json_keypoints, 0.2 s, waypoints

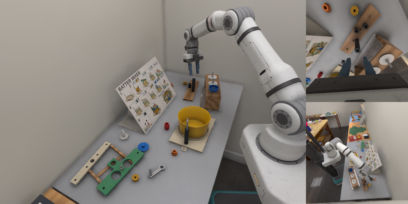R 323 -562 156, -11 24 -97, -91 -41 0, 35. Base. Camera 468 514 741, 9 -80 -60, -100 -7 -7
{"arm": {"points": [336.0, -590.6, 271.4, 348.1, -550.9, 155.5, 297.5, -573.4, 155.7]}, "base": [0.0, 0.0, 0.000]}

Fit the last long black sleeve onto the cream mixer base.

{"arm": {"points": [334.3, -597.6, 251.7, 347.0, -559.0, 135.4, 296.6, -582.0, 135.5]}, "base": [-0.2, 0.0, -0.001]}
